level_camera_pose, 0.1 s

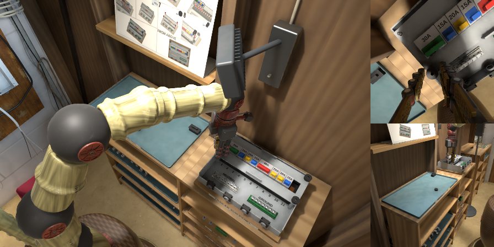R 113 813 510, -2 100 -1, 27 0 -96, 32. Base. Camera 919, -1 79 61, 100 1 0
R528703378498600499527500404032 B500500500

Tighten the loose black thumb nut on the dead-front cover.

R528703378498600499497499400018
